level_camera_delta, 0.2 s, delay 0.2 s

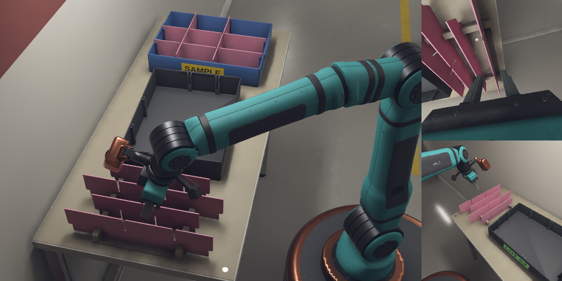R -144 988 808, -30 95 7, -23 0 -97, 40. Camera 1155, 0 69 72, 100 0 0

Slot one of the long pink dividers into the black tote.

R481536509501500509500
